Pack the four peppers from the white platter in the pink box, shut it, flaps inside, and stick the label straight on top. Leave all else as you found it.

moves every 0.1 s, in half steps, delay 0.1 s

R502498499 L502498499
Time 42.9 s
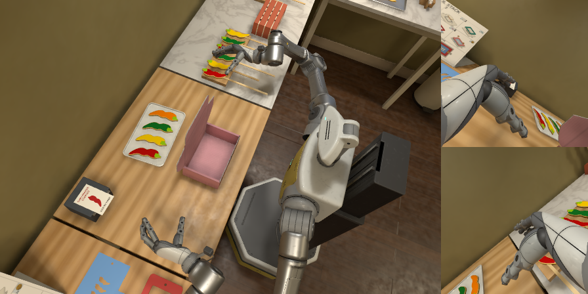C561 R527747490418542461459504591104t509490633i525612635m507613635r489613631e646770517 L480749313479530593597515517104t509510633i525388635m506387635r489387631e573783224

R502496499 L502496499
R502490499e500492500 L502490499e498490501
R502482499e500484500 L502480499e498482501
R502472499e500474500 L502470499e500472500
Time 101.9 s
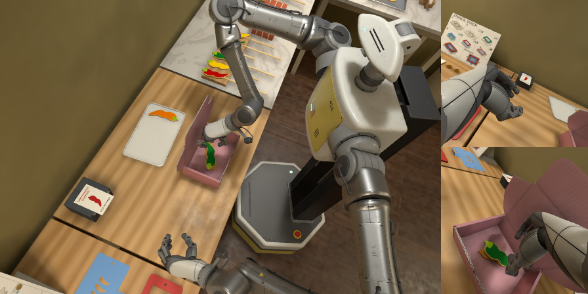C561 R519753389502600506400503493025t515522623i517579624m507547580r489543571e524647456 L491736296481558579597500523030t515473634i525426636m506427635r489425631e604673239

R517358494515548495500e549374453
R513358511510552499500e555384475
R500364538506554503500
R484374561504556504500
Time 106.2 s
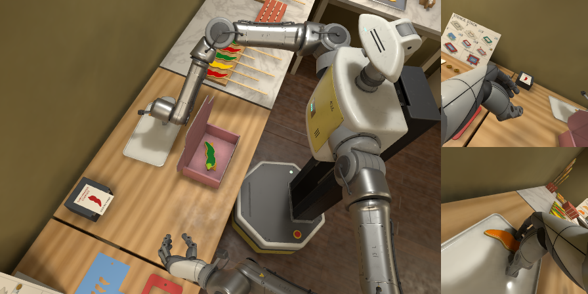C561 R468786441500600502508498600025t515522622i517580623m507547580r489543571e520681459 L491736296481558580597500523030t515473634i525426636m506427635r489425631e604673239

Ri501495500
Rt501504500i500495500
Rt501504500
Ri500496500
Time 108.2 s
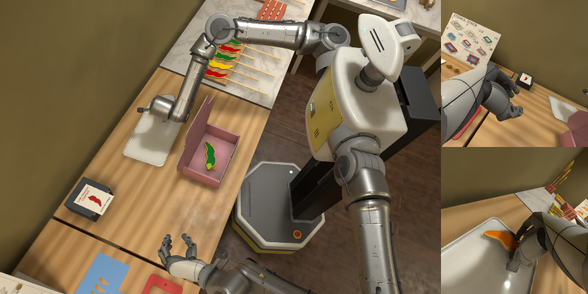C561 R468783441500600502509498600015t516529622i518573623m507547574r489545566e520678460 L491736296481558579597500523030t515473634i525426636m506427635r489425631e604673239

hold
hold
hold
R504496502
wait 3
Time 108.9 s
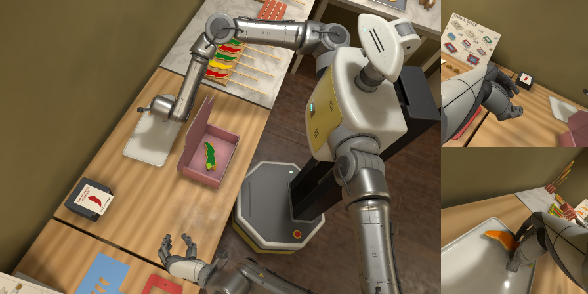C561 R468782441500600502509498600015t516529622i518573623m507547574r489545566e520677460 L491736296481558579597500523030t515473634i525426636m506427635r489425631e604673239

R502474500
R502444500
R504416500495498493500
R508402499489494487500e508434525
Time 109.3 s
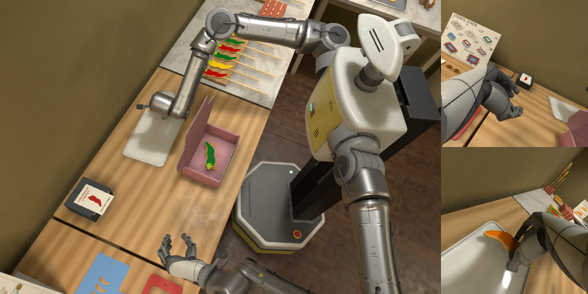C561 R469773441502600501508499600015t516529622i518573623m507547574r489545566e520670462 L491736296481558580597500523030t515473634i525426636m506427635r489425631e604673239

R515388495489488485500e512420523
R523382488489484485500e516418524
R532382481493480487500e520418520
R536384480495476491500e524420520
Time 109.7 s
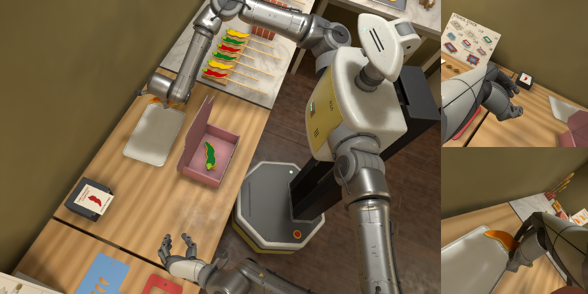C561 R473750438511599495498506600015t516529622i518573623m507547574r489545566e524653468 L491736296481558580597500523030t515473634i525426636m506427635r489425631e604673239

R541384476496472496500e528418517
R545386472498470498500e531420513
R550390467502468500500
R554394463504464500500
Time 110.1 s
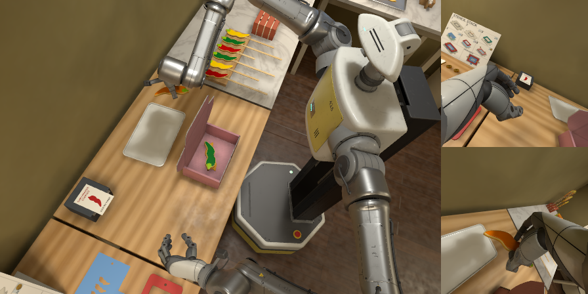C561 R482727432513599497477506597015t516529622i518573623m507547574r489545566e530635472 L491736296481558580597500523030t515473634i525426636m506427635r489425631e604673239

R561398456506462503500
R567408450506460503500
R576420441508460503500
R583434434510458505500e532442465
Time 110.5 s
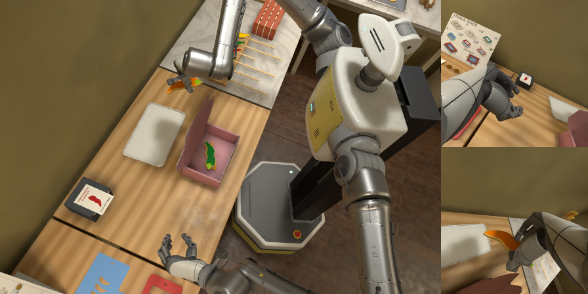C561 R495709423510599504451501587015t516529622i518573623m507547574r489545566e538621472 L491736296481558580597500523030t515473634i525426636m506427635r489425631e604673239

R590454427512458505500e525448450
R592474421512456503500e516462437
R591500417512458501500e504480424
R585526416512458501500e495496411
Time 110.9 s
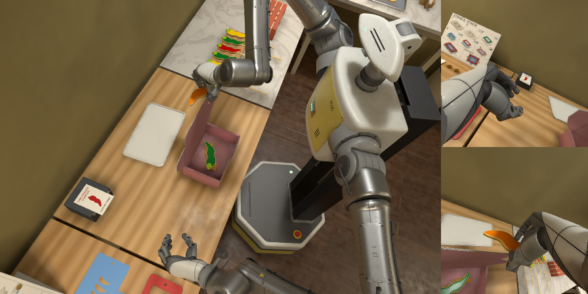C561 R512703407503599515428492569015t516529622i518573623m507547574r489545566e542612460 L491736296481558580597500523030t515473634i525426636m506427635r489425631e603673239

R572554419510460499500
R560576426508462499500
R544596438504464498500
R529608453500464496500
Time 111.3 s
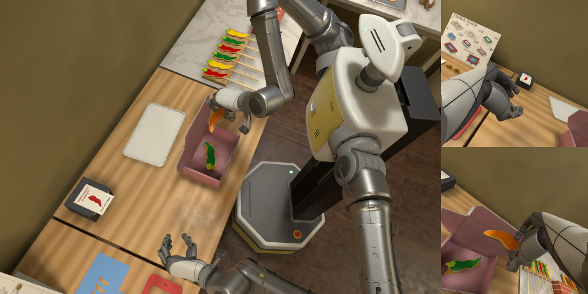C561 R524717392498598522412488546015t516529622i518573623m507547574r489545566e538618441 L491736296481558580597500523030t515473634i525426636m506427635r489425631e603673239

R509616471494466495500
R493620489490466495500
R481622506484468496500e449596525
R477618514478470496500e453598552
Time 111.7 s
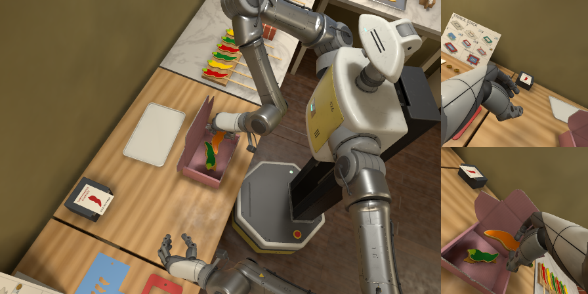C561 R523741388496598517403492525015t516529622i518573623m507547574r489545566e528636439 L491736296481558579597500523030t515473634i525426636m506427635r489425631e603673239

R482604516472476495500e459598568
R490586515472480495500e466602583
R497552510e478572560
R499522506492496499500e491538529
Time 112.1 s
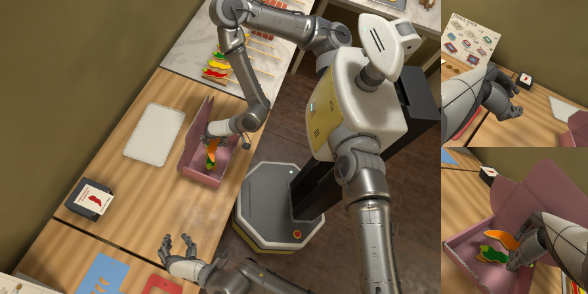C561 R520758390498600502401498512015t516529622i518573623m507547574r489545566e522654452 L491736296481558579597500523030t515473634i525426636m506427635r489425631e604673239

R502502500
hold
hold
hold
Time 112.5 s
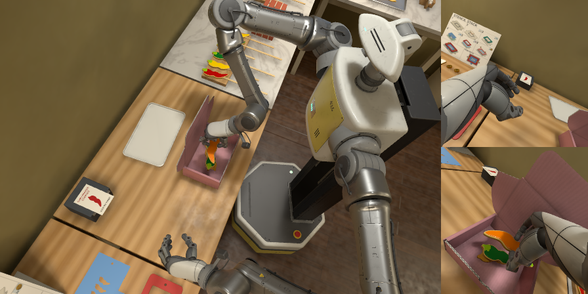C561 R520758390498600501401498512015t516529622i518573623m507547574r489545566e522655453 L491736296481558580597500523030t515473634i525426636m506427635r489425631e604673239

R500500504
R500500504
hold
hold
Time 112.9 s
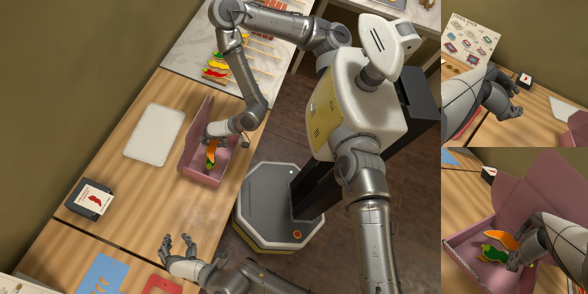C561 R520759390498600500401498512015t516529622i518573623m507547574r489545566e522655453 L491736296481558580597500523030t515473634i525426636m506427635r489425631e604673239

R504520502e493536507
R504546502e489572511
R502566502e489596513
R502570502e492604519
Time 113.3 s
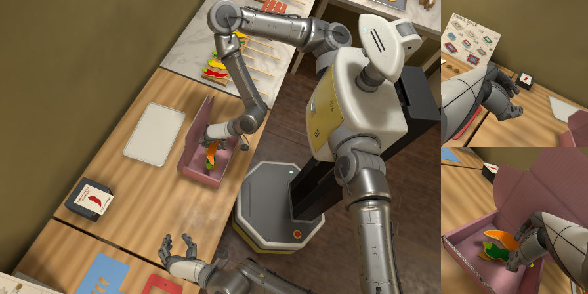C561 R520767390499600501401499512015t516529622i518573623m507547574r489545566e520666455 L491736296481558579597500523030t515473634i525426636m506427635r489425631e604673239

R502560502
R502546502
R504534502
R504528502i500498500
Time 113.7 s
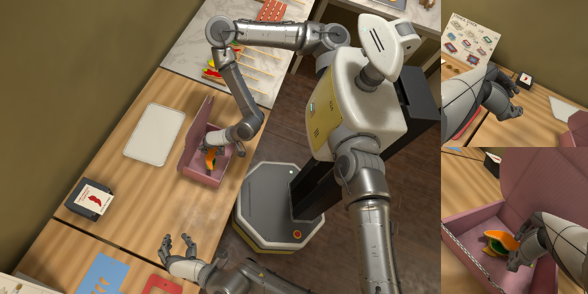C561 R520777390498600501401498512015t516529622i518573623m507547574r489545566e519679456 L491736296481558579597500523030t515473634i525426636m506427635r489425631e604673239

R502516502t500501500i500499500
Rt500499500i500501500
R502498500
Rt500499500
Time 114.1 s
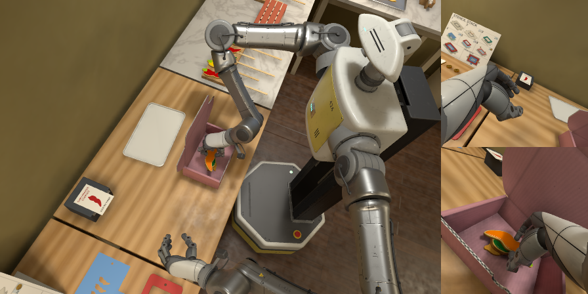C561 R520780390498600500401498512016t516528622i517574624m507547574r489545566e520681456 L491736296481558579597500523030t515473634i525426636m506427635r489425631e604673239

Rt500498500i500501500
R502498502t500497500i500503500
Rt499496500i499504500
Rm500500503r500499503
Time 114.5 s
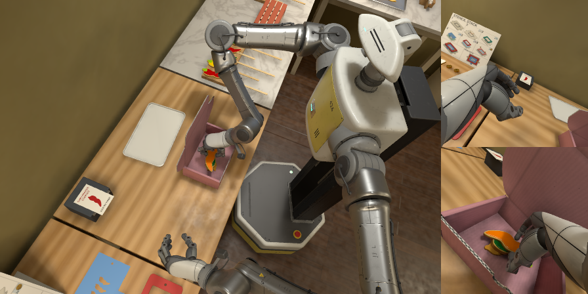C561 R520779390498600500401498512020t516525622i517577624m507547574r489545566e519681456 L491736296481558579597500523030t515473634i525426636m506427635r489425631e604673239

Rm500500504r500499504
Rt500499500m500500505r500499504
Rt500499500r500500503
Rm500500502
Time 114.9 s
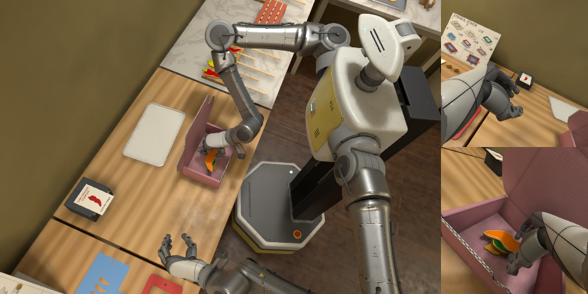C561 R520779390498600500401498512023t515523622i517578624m507547579r490543570e520681456 L491736296481558579597500523030t515473634i525426636m506427635r489425631e604673239

Rm500500501
hold
hold
hold
R502498500
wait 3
R502480502
R502458502e498464502
R502428500e499442508
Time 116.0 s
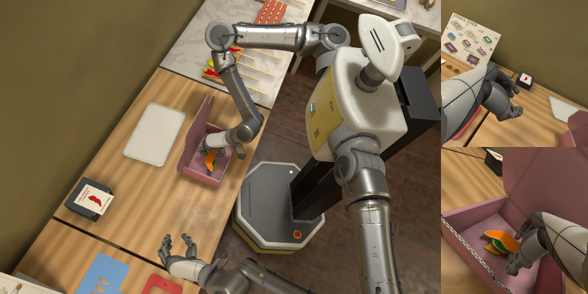C561 R520777390498600500401498512023t515523622i517578624m507547580r489544571e519678457 L491736296481558579597500523030t515473634i525426636m506427635r489425631e604673239

R504412500e503430508
R502412502e505426511
R502428502e505436511
R502456502
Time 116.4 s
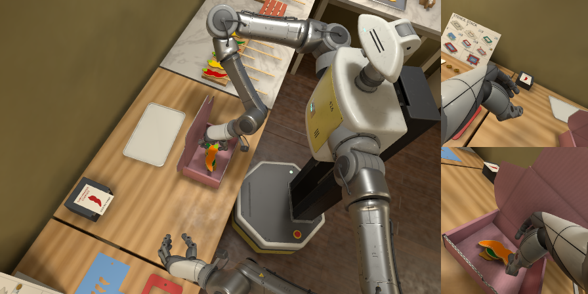C561 R520761390498600500401498512023t515523622i517578624m507547580r489544571e520664459 L491736296481558580597500523030t515473634i525426636m506427635r489425631e604673239

R502484502
hold
hold
hold
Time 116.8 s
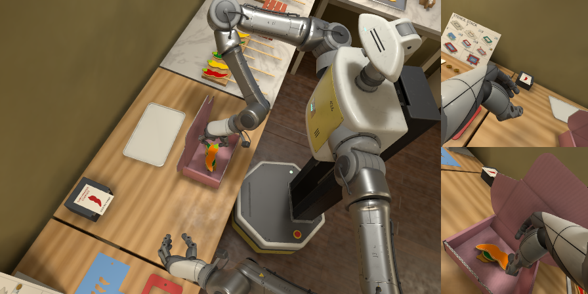C561 R520757390498600500401498512023t515523622i517578624m507547580r489544571e520663459 L491736296481558580597500523030t515473634i525426636m506427635r489425631e603673239

B496506495
B490515486
B483527474
B477538465
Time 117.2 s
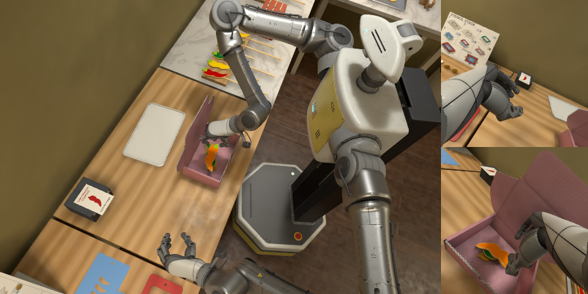C561 R523757389499600500401499516023t515523622i517578624m507547580r489544571e526663457 L491736296484558580598500520030t515473634i525426636m506427635r489425631e601673235

B472547458
B469553452
B467556449
B466558447
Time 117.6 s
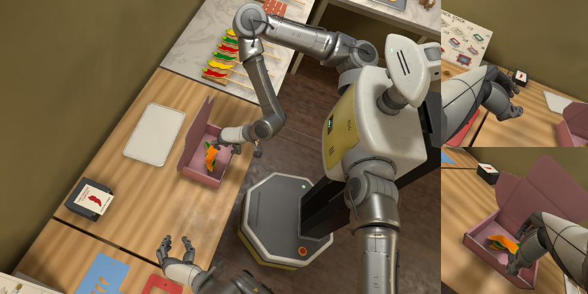C561 R535757382498600501404498528023t515523622i517578624m507547580r489544571e547663450 L491736294494557582600500507030t515473634i525426636m506427635r489425631e592673219

B467556448
B469553452
B472546458
B477537466
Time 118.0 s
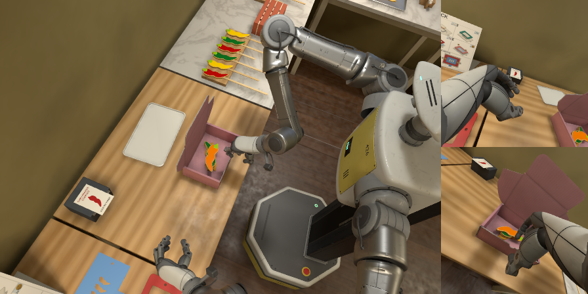C561 R546757374499600501409498541023t515523622i517578624m507547580r489544571e567663440 L490736293506557582600500493030t515473634i525426636m506427635r489425631e580673205

B484527475
B491516486
hold
hold
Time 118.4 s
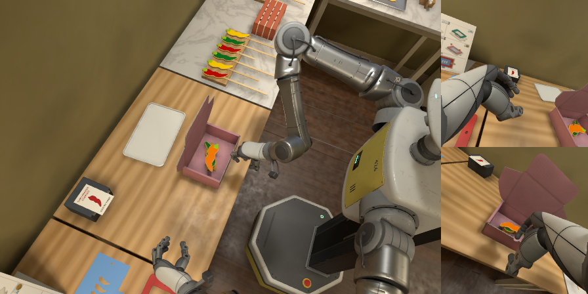C561 R549757370499600501411498546023t515523622i517578624m507547580r489544571e574663436 L490736292510557581599500488030t515473634i525426636m506427635r489425631e575674200

hold
hold
hold
hold
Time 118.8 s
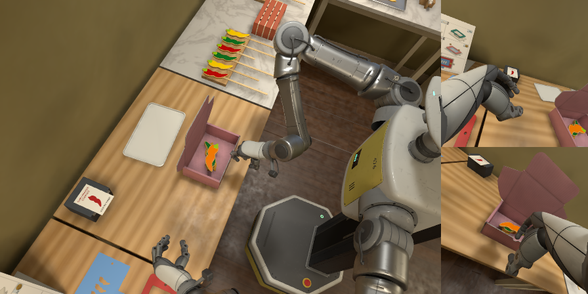C561 R549757371499600501411498546023t515523622i517578624m507547580r489544571e574663435 L490736293510558581599500488030t515473634i525426636m506427635r489425631e575673200

hold
hold
hold
Rt499498503i500504504m500500504r500500501
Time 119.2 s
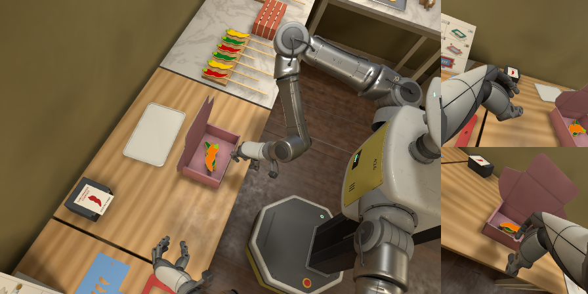C561 R549757371499600501411498546023t515523622i517578624m507547580r489544571e574663435 L490736292510558581599500488030t515473634i525426636m506427635r489425631e575673200

Rt498490509i501514510m499501520r499498513
Rt495478512i504525512m498522543r498508539
Rt495472508i506527507m499556549r497545557
Ri506518501m501556533r498563545
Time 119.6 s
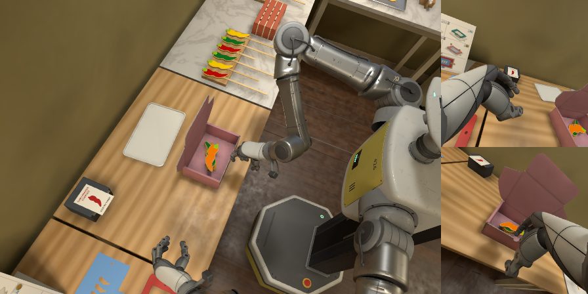C561 R549757371499600501411498546067t511502635i520604636m505567624r488552612e574663435 L490736292510558581599500488030t515473634i525426636m506427635r489425631e575673200

Rt498489499i505508499m502539511r499555520
Rt499495499m501520501r503531502
Rm500510500r502514499
R501496502t500502500i500499500m500498500r502500499 L505498503
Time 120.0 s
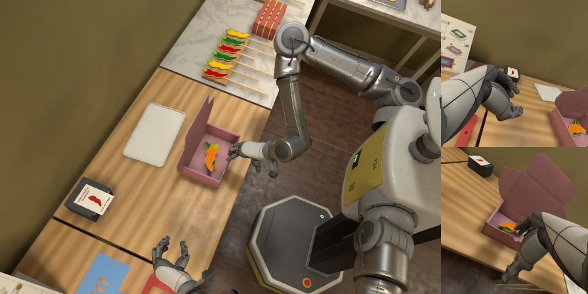C561 R549757371499600501411498546104t509491633i525612635m507611636r488611632e574663435 L490736292510558581599500488030t515473634i525426636m506427635r489425631e575673200

R488478518498502499500t501506501i500495501m500490500r500493499 L502496516503504503500
R471456541495502497500t501509500i500492500m500489499r500490499 L499492535504508507500
R453428564490502501500t502510500i500491500m500490500r500490500 L493488562506512509500
R440410580485498504500t502510500i500490500m500491500r500490500e575434590 L492486581506516509500
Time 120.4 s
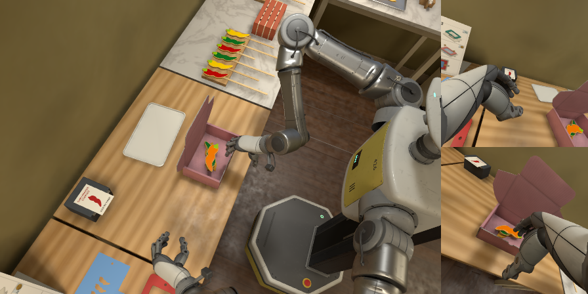C561 R544749377500600498412501547085t510500634i525603636m506600635r489601631e580656444 L488735299512556582599504483030t515473634i525426636m506427635r489425631e572676202

R442394587482496509500t502510500i500490500m500490500r500489500e594432598 L492484595506516507500
R451390591479494516500t502511500i500490500m500489500r500489500e606446597 L493486601505516505500
R460388591479494522500t502511500i500490500m500489500r500489500e613462593 L491488601502512501500
R460388591480496526500t502511500i500489500m500489500r500489500 L489484602499510498500
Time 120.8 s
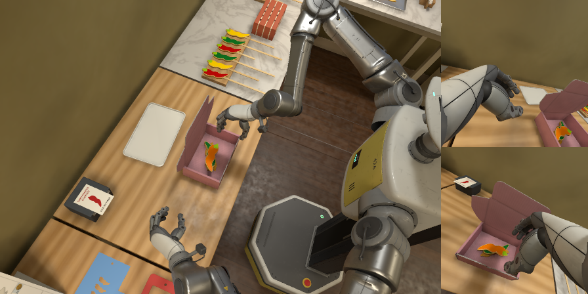C561 R532728395491598484410499543059t512513634i525591636m506586635r489587631e601644464 L486733319519553582596508473030t515473634i525426636m506427635r489425631e559681210

R457394596482496527500t502510500i500489500m500489500r500489500 L487484602497508497500
R451404599483498529500t501509500i500489500m500489500r500489500 L485484601495508497500
R445422599483496529500t501509500i500489500m500495500r500495500e580514547 L489490600493508496500
R443444591484492525500t501508501i500494500m500496500r500496500 L496498594491506496500
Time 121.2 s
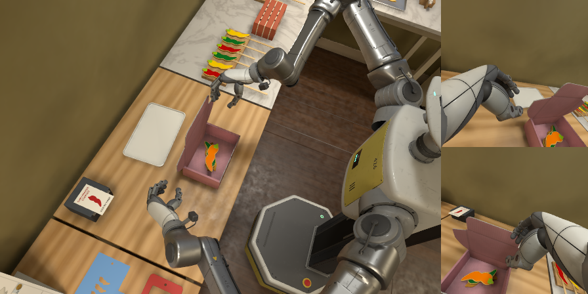C561 R521708414473592471410487542034t514524634i525577636m506574635r489574631e621643477 L483730339526555579594504466030t515473634i525426636m506427635r489425631e546681223

R452484560486490518500t500502500i500495500 L505508573493506496500
R466520521488490509500i500499500m500499500 L511514549495504497500
R483530498t500503499i500495499m500498499 L508510525498502499500
Rt500501500i500499500m500499500
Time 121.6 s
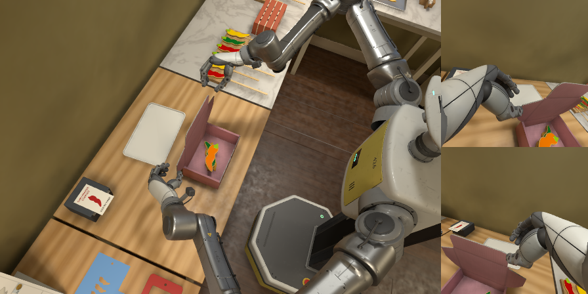C561 R512708421469587462409483537028t515528634i525572635m506572635r489572631e624650481 L484733351530557576593500463030t515473634i525426636m506427635r489425631e540683230

Rt500501500i500499500
Rt500503500i500499500m500499500
Rt500501500i500501500m500501500
R502500499500498500500i500501500m500501500
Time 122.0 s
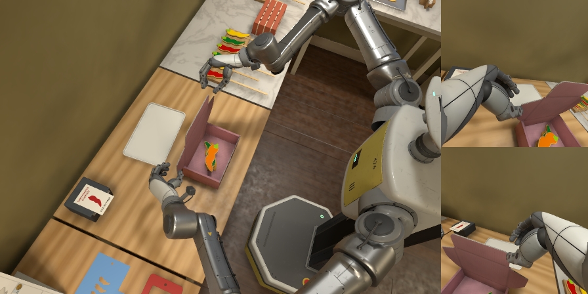C561 R513708421468587462409483537024t515531634i525571635m506571635r489572631e624650481 L484733351530557576593500463030t515473634i525426636m506427635r489425631e540683230

Ri500501500m500501500 L502498501
R502498499
hold
hold
L504498501
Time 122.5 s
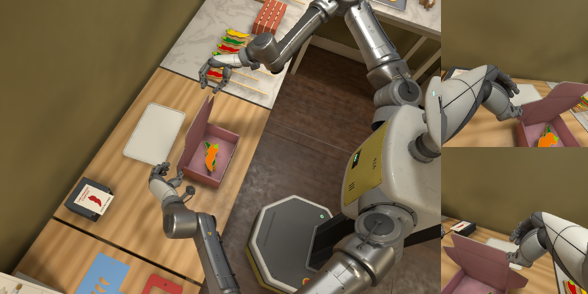C561 R512708421468587462408483536025t515530634i525572635m506572635r489572631e624650481 L484733351530557576593500463030t515473634i525426636m506427635r489425631e540683230

hold
R501510496
R496534485
R493554475
R491562471e461548494
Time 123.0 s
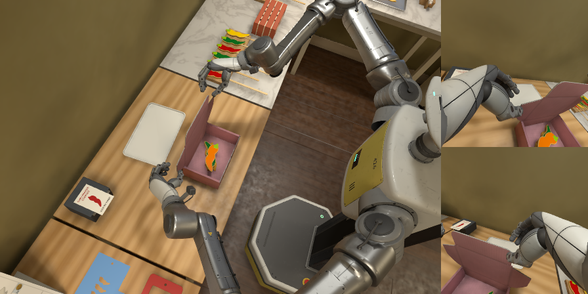C561 R511714418469587462408483536025t515530634i525572635m506572635r489572631e621655481 L484733351530557576593500463030t515473634i525426636m506427635r489425631e540683230

R491560471e460546490
R492554471
R496542476t500502500i500497500m500497500r500497500
R499522488t501504500i500495500m500495500r500495500
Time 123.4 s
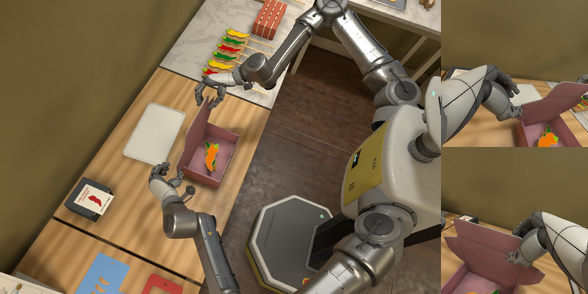C561 R509726412469587462408483536025t515530634i525571635m506571635r489572631e614664479 L484733351530557576593500463030t515473634i525426636m506427635r489425631e540683230

Rr500495500
Rt501504500i500495500m500495500r500495500
Rt500503500i500495500m500495500r500495500
R502498501500502500500t500503500i500495500m500495500r500495500
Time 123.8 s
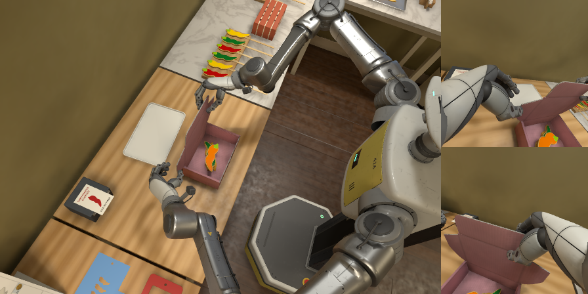C561 R509727412468587462408483536013t516535634i525565635m506565635r489565631e614665479 L484733351530557576593500463030t515473634i525426636m506427635r489425631e540683230

Rt500503500i500495500m500495500r500495500
R502498499t501503500i500495500m500495500r500495500
Rt501503500i500495500m500495500r500495500
Rt501504501i500494500m500495500r500495500
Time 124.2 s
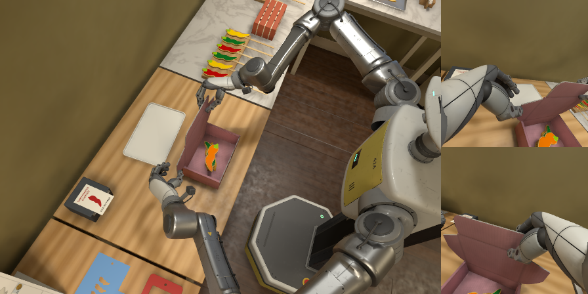C561 R509727412468587462409483537004t517539634i525559636m506559635r489559631e613665479 L484733351530557576593500463030t515473634i525426636m506427635r489425631e540683230

Rm500496500
Ri500498499
Rt500504498i499496498m500499499r500496500
Rt501506497i499496498r500496500
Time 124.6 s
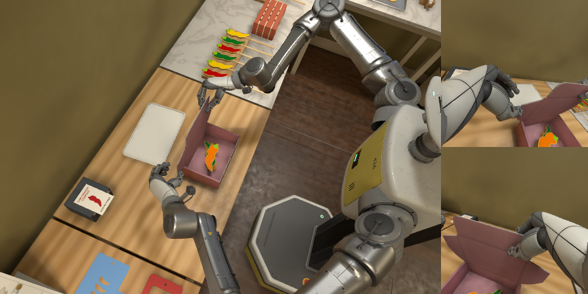C561 R509727412468587462409483537000t517540635i525557636m506556636r489555632e613665479 L484733351530557576593500463030t515473634i525426636m506427635r489425631e540683230

Rt501508497i499495499m500497499
Rt501508498i499494499r500498499
R504498501502500508500t501508498r500498499
R508500498510500524500
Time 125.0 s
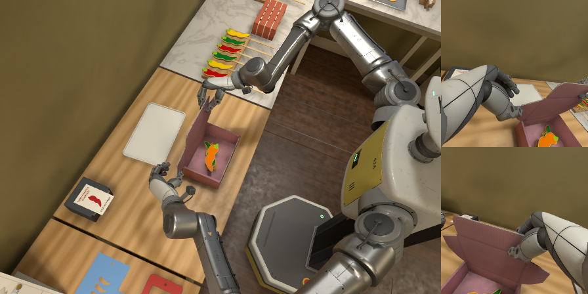C561 R509727412467587463409481537000t517540635i525555636m507555636r489554632e614666479 L484733351530557576593500463030t515473634i525426636m506427635r489425631e540683230

R510504497517500541500
R512506497520500555500e518604512 Le497500505
R514510496522498560500
R511512495524498562500
